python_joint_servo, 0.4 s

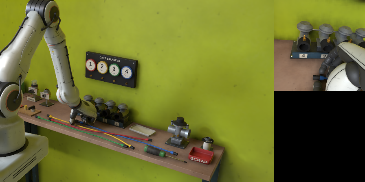R joints 5 36 124 12 -28 40, 656 -15 4, 24 32 -92, 82 -58 1, 11, tips 25 44 155, 25 90 157, 9 62 105, -14 57 93, -31 56 85. Torso joints 576. Base. Camera -766 -673 724, 92 23 -32, 27 -96 7
arm.servo_j([0.087, 0.635, 2.166, 0.202, -0.487, 0.704])
arm.gripper.move(0.011)
arm.move_thumb(0.025, 0.044, 0.155)
arm.move_index(0.025, 0.090, 0.157)
arm.move_middle(0.009, 0.062, 0.105)
arm.move_ring(-0.014, 0.057, 0.093)
arm.move_little(-0.031, 0.056, 0.085)
torso.move(0.576)
base.move(0.000, 0.000, 0.000)

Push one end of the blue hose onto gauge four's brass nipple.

arm.servo_j([0.086, 0.659, 2.158, 0.206, -0.506, 0.712])
arm.move_thumb(0.024, 0.043, 0.155)
arm.move_middle(0.008, 0.062, 0.105)
arm.move_little(-0.030, 0.056, 0.085)
